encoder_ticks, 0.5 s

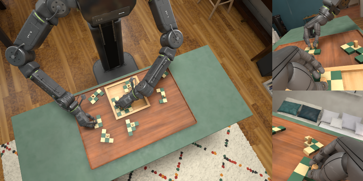R joints 20 61 -52 93 33 -12 63, 517 -284 33, 21 45 -87, 98 -8 19, 7, tips 13 29 105, 20 48 107, 6 49 106, -8 34 55, -18 33 50. L joints 53 14 -80 70 99 -41 -26, 461 -112 53, -34 -29 -89, -41 90 -14, 14, tips 13 -25 105, 20 -52 106, 6 -51 106, -8 -34 53, -18 -33 49. Torso joints 792. Base. Camera 742 -147 1008, -30 15 -94, 39 92 3
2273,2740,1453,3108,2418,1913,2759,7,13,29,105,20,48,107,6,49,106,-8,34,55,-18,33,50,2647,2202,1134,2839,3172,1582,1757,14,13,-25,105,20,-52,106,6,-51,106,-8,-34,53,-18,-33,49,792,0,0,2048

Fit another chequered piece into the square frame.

2273,2738,1452,3104,2418,1915,2758,0,13,33,103,20,44,105,5,49,105,-8,35,53,-18,33,49,2584,2438,1119,3188,2636,1719,2437,22,13,-22,105,20,-56,106,6,-57,106,-8,-34,56,-18,-33,49,792,0,0,2048
